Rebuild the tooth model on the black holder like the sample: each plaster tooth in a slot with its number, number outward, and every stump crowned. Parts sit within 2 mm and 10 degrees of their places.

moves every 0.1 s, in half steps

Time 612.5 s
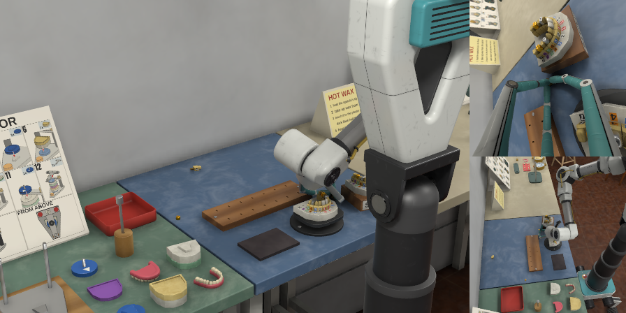C524 R557707661536567565468574441000t500499698i508504697m491504697e606618645

R492456494496500505500t500504499i492496498m508497498
R477438488488502513500m505497499
R452424477474506528500t500505498i493496497m507496498
R443432473469508534500t500498502i499500502m500500502
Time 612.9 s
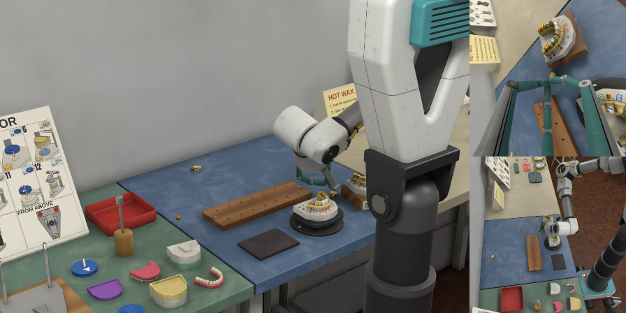C524 R552698659530576558460565436000t500499698i508504698m492504698e609614648

R457456478475506526500m501500502
R480478487488502513500i497499501m503499501
R494492495i494497500m505498500
Ri494497499m506498499
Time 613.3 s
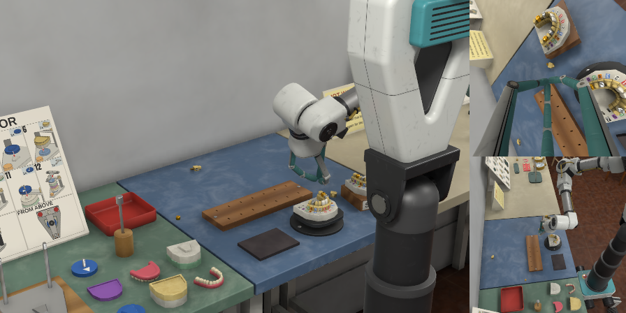C524 R548695657524582551453556432000t500497700i507504701m492503700e613611649

Rt500503499i495498498m505498498
R489494492495502506500t500506498i493496497m507497497
R458484479479506522500i493496497m507497497
R425474464460510540500t500505498i493496497
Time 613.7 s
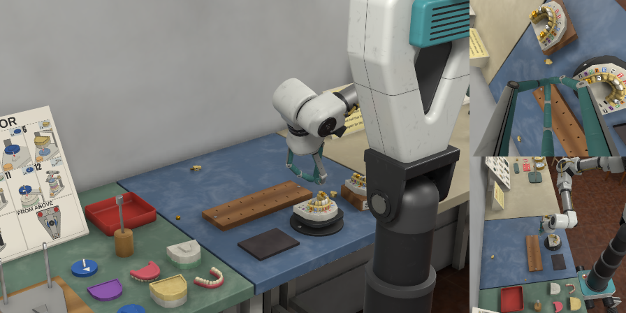C524 R544694655520587546449549429000t500497700i507504700m493504700e614611650

R399470452446514552500
R388474446438516556500
R383478446435518557500
R382484447432518554500t500504498i494497497
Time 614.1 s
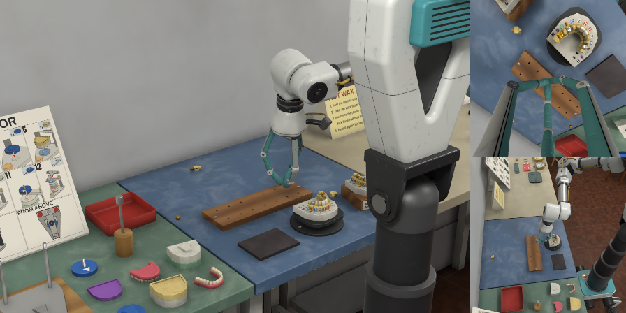C524 R524691645493599513433505426000t500497700i506504700m493504700e618610650

R382492447429518555500
R384504448428516553500e515522486
R391526452430516550500e507534480
R407544461438514543500m506497498
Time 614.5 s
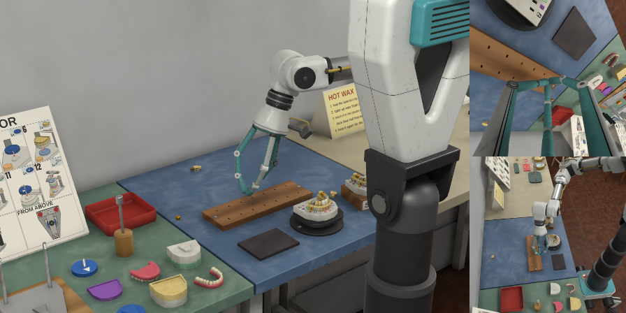C524 R504693634465591477432458440000t500497699i506504700m494504700e620613648

R436558472454510531500
R463556483473508520500t500503499m506498498
R483538490487504510500i494497498
hold
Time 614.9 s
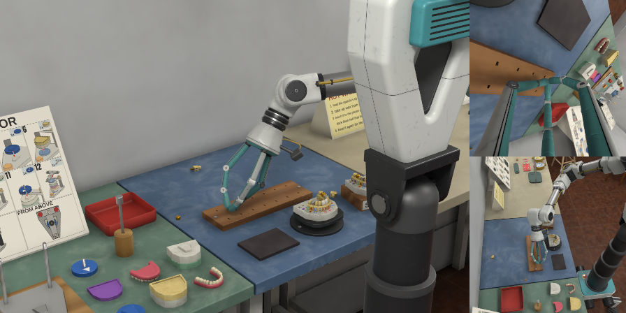C524 R496700631454581465436442450000t500497699i506504700m494504700e618619644

Rm505498498
Rt500503498
hold
Ri495498498
hold
Rt500503499
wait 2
R500486497t500502499m504498498
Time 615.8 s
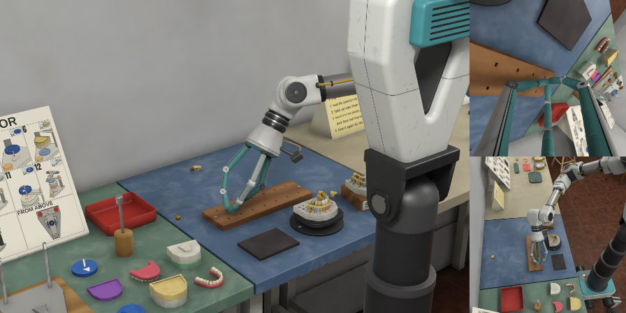C524 R496701631453581464436441451000t500497699i506504700m494504700e618620644

R500474497t500496500i501501499m499501499
R500464497t500486501i508506500m492506500
R497464498502500497500t500482500i512508500m489508500
R477468498513500482500t500488500
